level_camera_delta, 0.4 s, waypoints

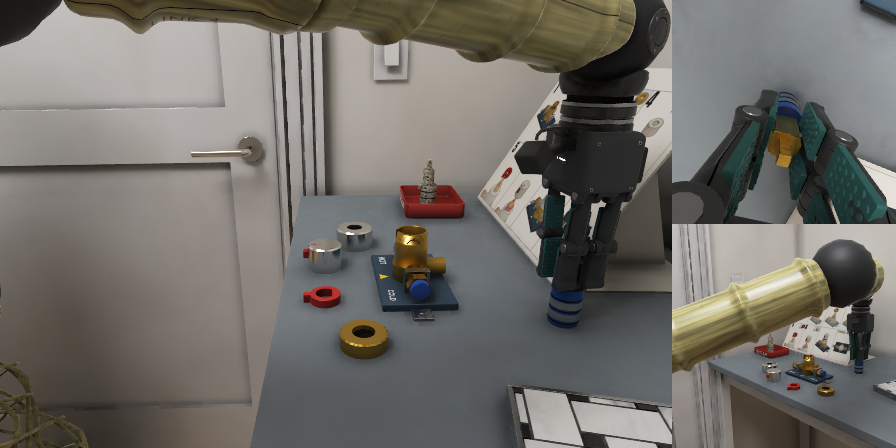R 249 210 451, 0 100 0, -7 0 100, 20. Base. Camera 278, 0 33 94, 100 1 0

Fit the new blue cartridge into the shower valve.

R500450500500537500490 B500500500
